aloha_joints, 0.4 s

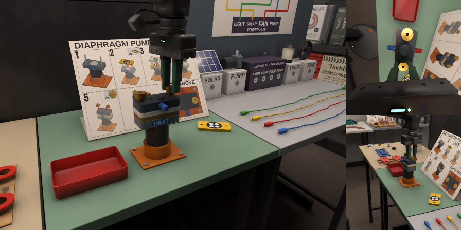R joints -70 37 67 0 77 -79, 310 503 181, 0 0 -100, 51 86 0, 25. Torso joints 430. Camera -204 330 340, 87 29 -40, 32 -95 1
[-1.222, 0.638, 1.161, 0.004, 1.338, -1.386, 0.23, 0.430]

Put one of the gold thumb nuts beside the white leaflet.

[-1.220, 0.637, 1.156, 0.004, 1.348, -2.282, 0.00, 0.430]
